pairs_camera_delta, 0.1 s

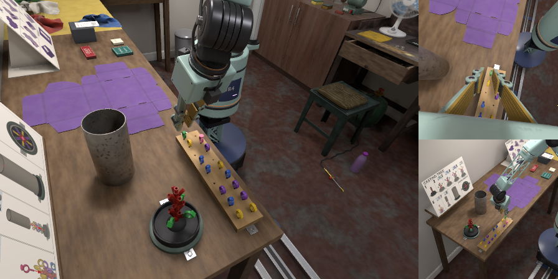R -77 -55 752, -31 47 83, 80 -34 49, 26. Base. Camera 579, 8 -74 -67

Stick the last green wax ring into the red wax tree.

position x=+0 y=+8 z=+26 rotation rx=+1.8 ry=+4.1 rz=+4.9 | base forward=+0 left=+0 turn_left=+0.0
